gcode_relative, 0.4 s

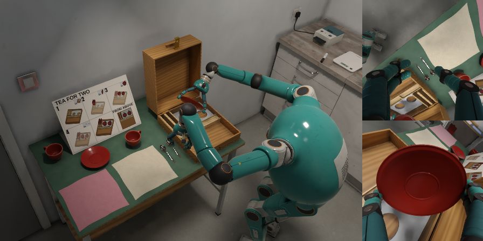R 620 27 145, 7 78 -63, 86 27 43, 126, tips 0 -83 141, 12 81 142, -12 79 143. L 481 374 214, 12 0 -99, 86 49 11, 45, tips 0 31 146, 12 -30 147, -12 -30 147. Base. Camera -50 1321 1446, 35 -62 -70, -85 -53 5

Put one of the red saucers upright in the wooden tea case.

T1 G91 G1 X34.0 Y68.3 Z4.6 A13.7 B13.1 C-14.8 S126.1
